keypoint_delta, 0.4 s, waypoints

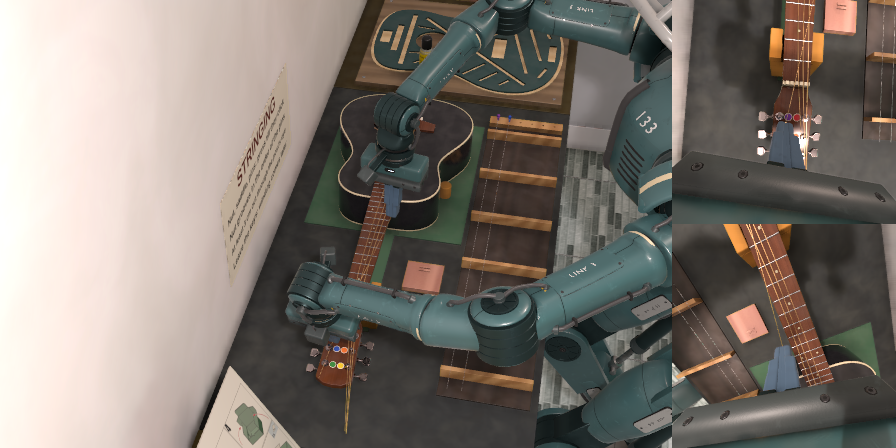R 76 1255 1371, -2 100 -2, -92 -1 39, 0. L -30 1290 1106, 13 92 36, 93 2 -37, 0. Base. Camera 2086, -1 69 73, 100 2 0

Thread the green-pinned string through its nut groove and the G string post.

R506500514504500498496500502 L505494512498500500498500500 B500500500
